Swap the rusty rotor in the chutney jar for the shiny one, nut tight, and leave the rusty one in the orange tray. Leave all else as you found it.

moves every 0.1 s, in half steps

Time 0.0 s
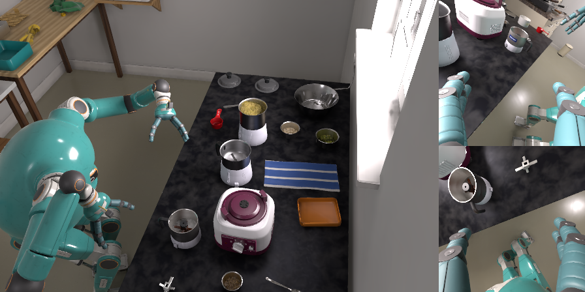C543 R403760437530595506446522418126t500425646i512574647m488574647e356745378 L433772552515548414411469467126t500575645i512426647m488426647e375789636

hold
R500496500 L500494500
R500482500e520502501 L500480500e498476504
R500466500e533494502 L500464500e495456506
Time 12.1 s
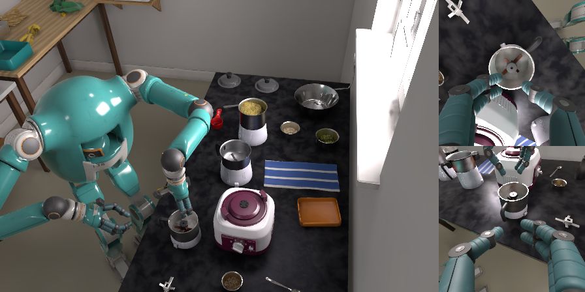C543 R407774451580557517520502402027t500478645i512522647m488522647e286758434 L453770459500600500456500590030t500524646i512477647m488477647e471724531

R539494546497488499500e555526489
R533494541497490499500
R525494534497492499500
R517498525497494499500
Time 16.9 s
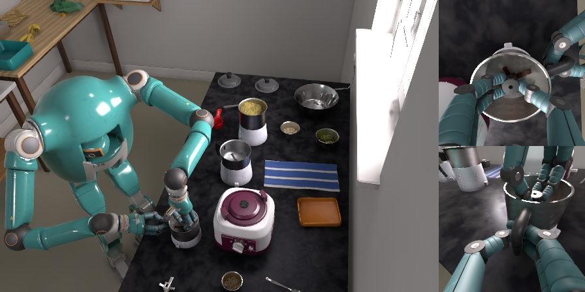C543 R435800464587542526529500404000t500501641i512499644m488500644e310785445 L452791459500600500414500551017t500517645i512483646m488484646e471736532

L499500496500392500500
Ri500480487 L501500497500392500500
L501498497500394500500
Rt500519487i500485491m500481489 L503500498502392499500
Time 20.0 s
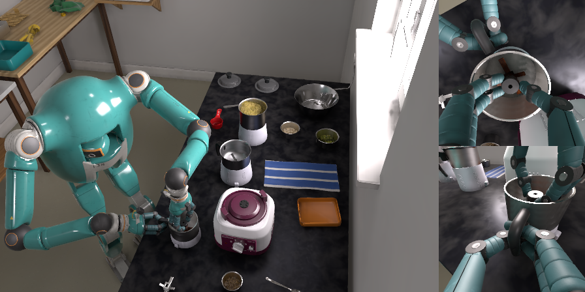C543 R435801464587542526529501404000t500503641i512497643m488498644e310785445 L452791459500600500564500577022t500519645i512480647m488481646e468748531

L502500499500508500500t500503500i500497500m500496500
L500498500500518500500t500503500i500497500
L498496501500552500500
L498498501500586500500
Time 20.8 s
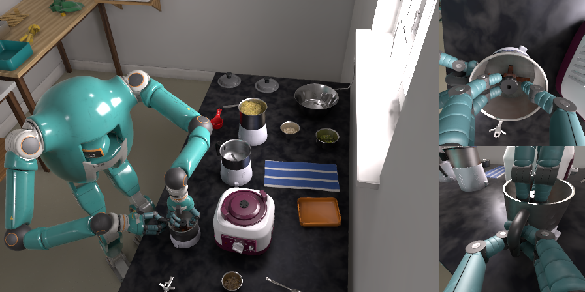C543 R435801464587542526529501404000t500503641i512497643m488497643e310785445 L452791459500600500598500481030t500524645i512476647m488477646e469744531

L499498498500606500500t500501500
L500500500500606500500
L499500498500606500500
L499500498499606503500
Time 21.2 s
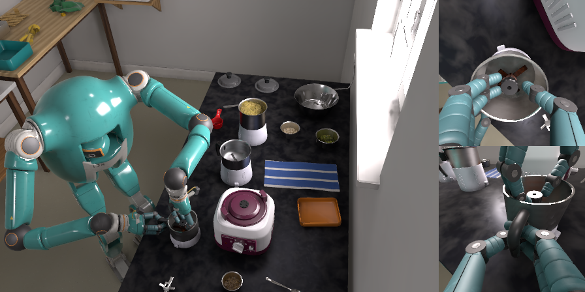C543 R435801464587542526529501404000t500503640i512497643m488497643e310785445 L452791459500600500555500417031t500524645i512476647m488477646e470741531

L499500498499606503500
L500500500500606500500
L498500501500606500500
Rt500521484i500483489m500481488 L498500501498606501500
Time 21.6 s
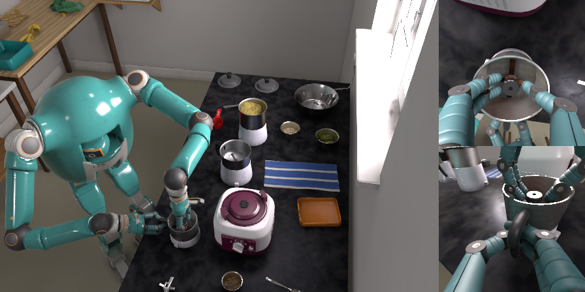C543 R435801464587542526529501404000t500503640i512497643m488497643e310785445 L452791459500600500479500402031t500524645i512477647m488477646e470739531

Rt500517489i500487492m500485491 L498500501498606501500
Rt500512493i500491495m500490494 L500500500500606500500
Rt500507497i500495498m500493497 L501500502500606500500
Rt500508496 L501500502500606500500i500498500
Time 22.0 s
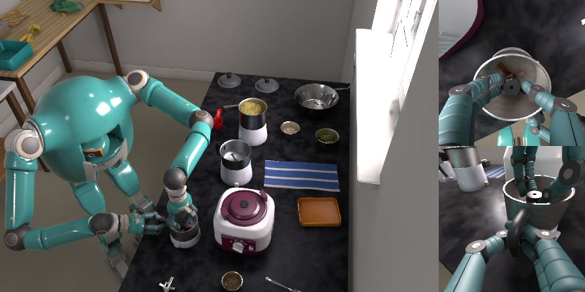C543 R435800464587542526529501404000t500501642i512498644m488498644e310785445 L452791459500600500416500446030t500524645i512478647m488477646e471737531

Rt500509495i500493497m500492496 L501500502498608501500
Rt500510494i500492496m500491495 L501500502499608503500m500499500
Rm500490495 L501500502501606502500i500497500
Rt500511494i500491496 L503500501500606500500
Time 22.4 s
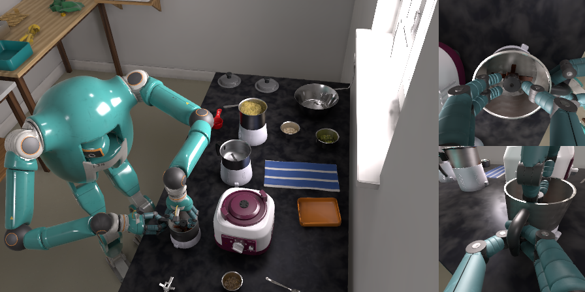C543 R435800464587542526529501404000t500501642i512498644m488498645e310785445 L451791459500600500403500523030t500524645i512476646m488478646e471735531

Rt500512493i500491495m500489494 L503502501498606501500m500497500
Ri500490495 L501502502498606501500m500497501
Rt500513492i500489494m500488493 L500500500500606500500i500500501
Rt500514492m500487493 L502498499501608502500i500501500m500497501
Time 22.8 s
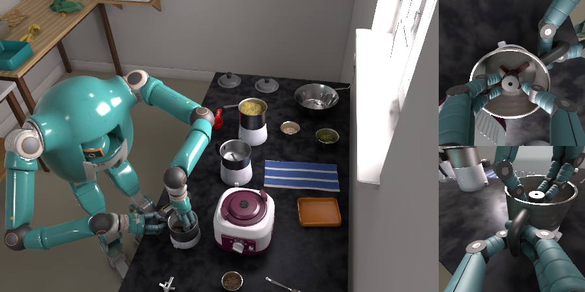C543 R435800464587542526529501404000t500502642i512498644m488498644e310785445 L452791459500600500448500586032t500524645i512475647m488476647e472734532

Rt500514491i500488494 L502500499501608502500
Rt500515490i500488493m500486492 L501500502500598500500m500501500
Rt500516490i500487493 L500500500500562500500m500501500
Ri500487492m500485491 L500500500500522500500
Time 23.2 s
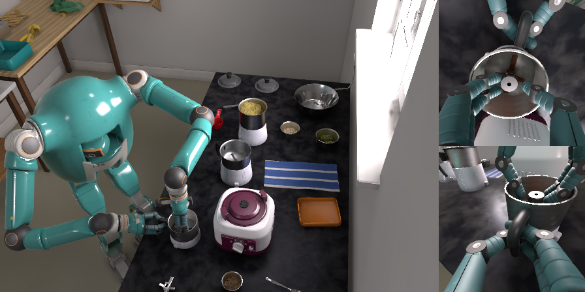C543 R435801464587542526529501404000t500502642i512497644m488497644e310785445 L452791459500600500503500600031t500524645i512476646m488476647e472733532

Rt500517489i500486492
Rm500484491
Rt500518487i500485491m500484490
Rt500519487m500483490 L496500498
Ri500484491 L493500497
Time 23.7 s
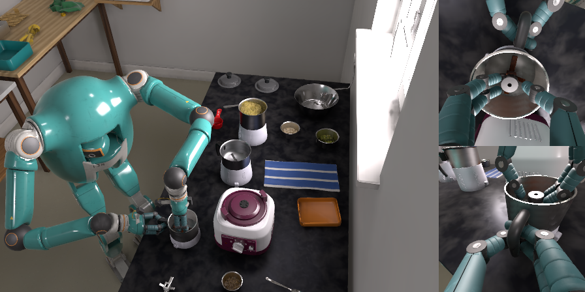C543 R435801464587542526529501404000t500502642i512497644m488497644e310785445 L452791459500600500503500600031t500524645i512476646m488476647e472733532

Rt500520486i500484490m500482489
Ri500483490 L499500498
Rt500521485
Ri500483489m500481488
Rt500522484i500482489 Lt500497500i500504500m500505499
Rt500523483i500482488m500480487 L498502501t500496500i500505500m500506499
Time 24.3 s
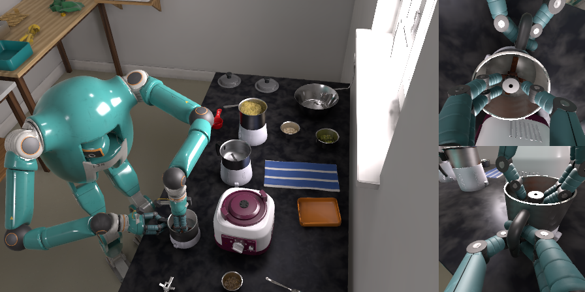C543 R435801464587542526529501404000t500503642i512497644m488497644e310785445 L451791459500600500503500600028t500523645i512478646m488478647e471733531

Ri500481488 L498502501500498500500t500496500m500505500
Rt500523482m500479486 Lt500496500i500505500m500504500
L500502500500496500500t500497499i500502499m500502499
L500502500500494500500t500488495i500509496m500509496
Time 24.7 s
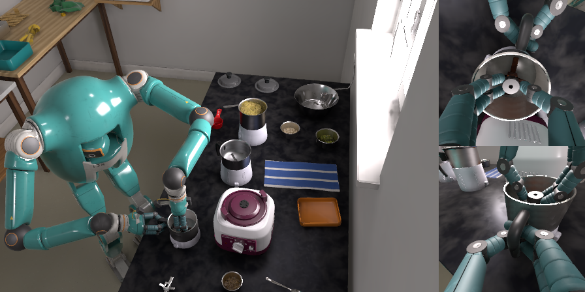C543 R435801464587542526529501404000t500503641i512497643m488496644e310785445 L451791459500600500501500600021t500520645i512481646m488482646e471733531

L500500500500490500500t500480491i500515494m500515494
Ri500481488m500480487 L500500500500474500500t500480491m500515494
L500500500500454500500t500480491i500515495m500516494
L499498498500426500500t500479490
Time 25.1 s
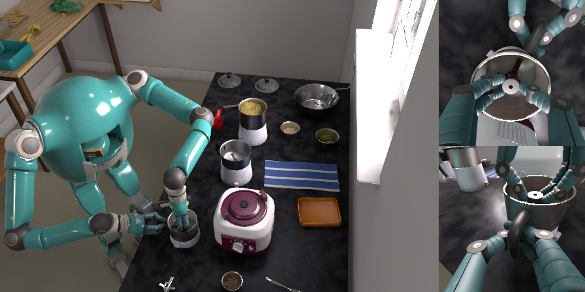C543 R435801464587542526529501404000t500503641i512496643m488496644e310785445 L451791459500600500474500597018t500518644i512483645m488483645e471733531

Rt500523482 L499498498500402500500t500478490i500516494m500517494
Ri500481487m500479486 L499500498500392500500i500517494
Rt500524481 L499500498500390500500
Ri500481487 L499500498502388499500
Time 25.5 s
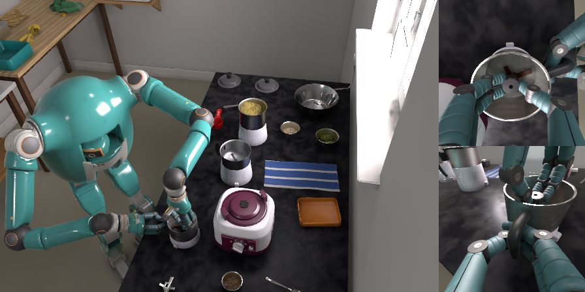C543 R435800464587542526529501404000t500506640i512493642m488494643e310785445 L450791459500600500413500549018t500518644i512483646m488484646e471734531

Rt500521484i500483489 L501500497502388499500t500476489i500517493m500517493
L501500497499388498500t500475488i500518493m500518493e497514499
Rt500520485i500483490m500481488 L502500499499388498500t500476488
Rt500518487 L502500499500390500500i500517493
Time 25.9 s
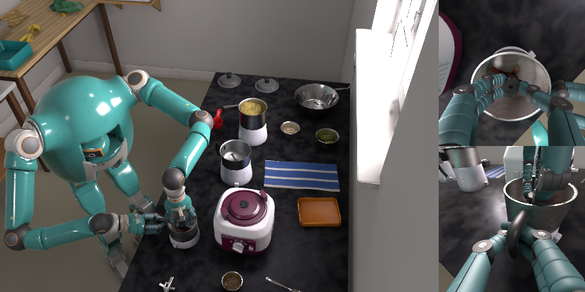C543 R435800464587542526529501404000t500510638i512492642m488493642e310785445 L450791458500600500405500468017t500518644i512483646m488484646e470737531

Ri500483489 L503500498502390499500t500477489m500517493
Rt500518486i500482488 L503500498502390499500
L504500499500388500500
L504500499500388500500
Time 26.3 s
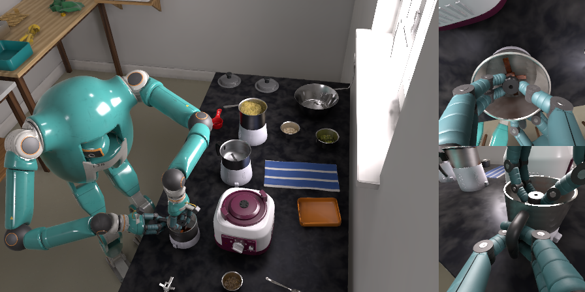C543 R435800464587542526529501404000t500510639i512491642m488493642e310785445 L450791458500600500459500409017t500518644i512483646m488484646e470738530

Rt500516488i500485490m500484489 L504500499502388499500
Rt500518485i500483488m500481487 L504500499501388497500
Rt500517487i500485490m500483489 L506500501499388498500
Rt500512491i500489493m500487492 L506500501500390500500
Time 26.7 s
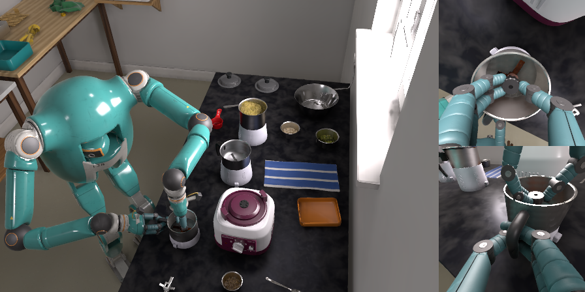C543 R435800464587542526529501404000t500510639i512491642m488493643e310785445 L451791458500600500540500408017t500518644i512483646m488484646e470740531

Rt500507495i500493496m500491495 L506500501502388499500
Rt500506496i500494497m500491496 L504502502502388499500
Rt500510493i500491495m500489494 L504502502500388500500e497518499
Rt500513491i500488492m500486491 L502500503500388500500
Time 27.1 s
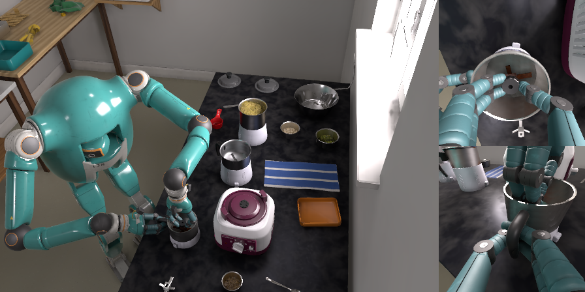C543 R435801464587542526529501404000t500509639i512492643m488494644e310785445 L451791458499600500595501468017t500518644i512483646m488483646e469742531

Rt500516488i500485490m500483488 L502500503502390499500
Rt500518486i500483488m500481487 L501502502502390499500
Rt500516488i500485490m500483489 L501502502501388497500
Rt500511492i500489493m500488492 L499502503501388497500
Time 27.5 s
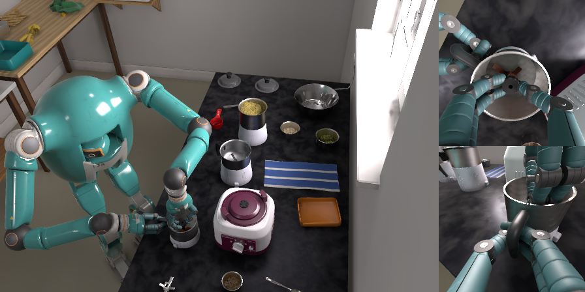C543 R435800464587542526529501404000t500510639i512491642m488493643e310785445 L451791459500600500588500548017t500518644i512483646m488484646e468745531

Rt500506496i500494497m500492496 L498502501500396500500
Rt500503498i500496498m500494497 L500502500500436500500
L500502500500478500500
L500502500500496500500
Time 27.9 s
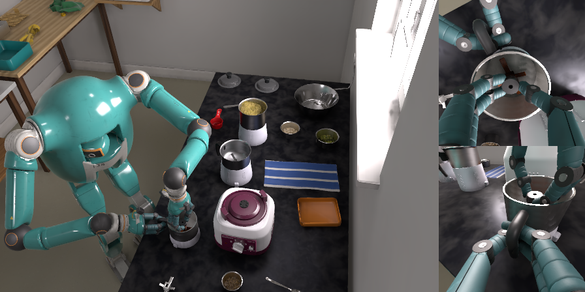C543 R435800464587542526529501404000t500509640i512493643m488494644e310785445 L451791459500600500563500578017t500518644i512483646m488484646e468747531

Rt500508494i500492495m500490494
Rt500511492i500490493m500488492
Rt500514490i500487492m500485491
Rt500515489i500486491m500484490 Lt500483492i500513495m500513495
Rt500516488i500485490m500483489 Lt500494498i500505499m500505499
Rt500512492i500489493m500487492 L501502497500504500500t500501500i500499500m500499500
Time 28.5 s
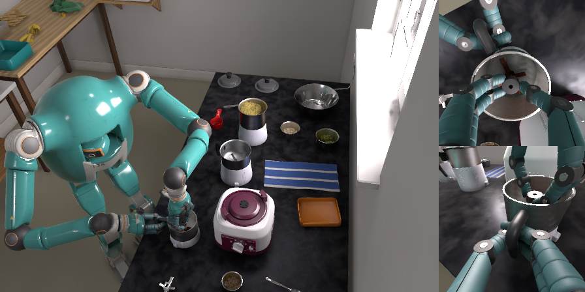C543 R435801464587542526529501404000t500510639i512491642m488493643e310785445 L451791459500600500563500578019t500519644i512482646m488483646e468747531

Rt500507496i500494496m500492495 Lt500502500i500498500m500498500
Rt500503498i500496498m500494497 L500502500500504500500t500502500i500497500m500497500
Rt500504498 L500500500500508500500t500502500i500497500m500497500
L500498500500518500500
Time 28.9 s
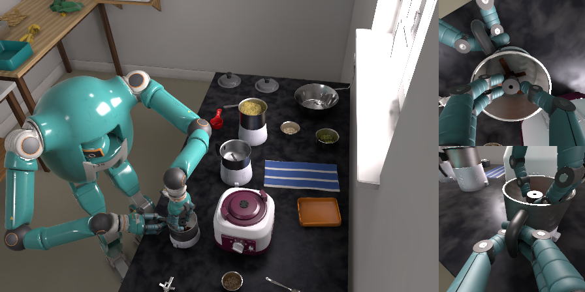C543 R435801464587542526529501404000t500509640i512493643m488494644e310785445 L451791459500600500567500575025t500522645i512479646m488480646e468747531

L500496500500552500500i500498500m500497500
Rt500505497 L499496503500588500500t500502500i500498500
L501498502500602500500t500502501m500498501
L500500500500604500500t500502501i500498501m500498501
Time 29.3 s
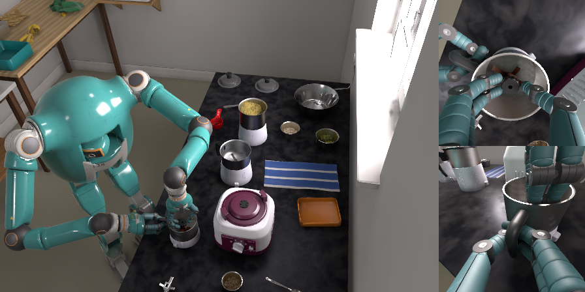C543 R435801464587542526529501404000t500509640i512493643m488494644e310785445 L451791459500600500598500521030t500524645i512477646m488477646e469744531

L501500497500606500500t500502501
L499498498501606502500m500499500
L500500500501606502500
L500500500498608501500
